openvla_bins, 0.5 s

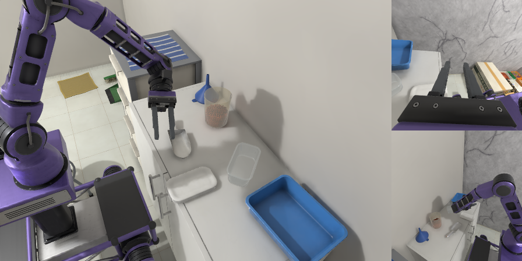R -88 12 770, 12 89 -43, -97 0 -25, 33. Camera 799, 1 -71 -70

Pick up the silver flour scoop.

123 114 220 157 129 118 105
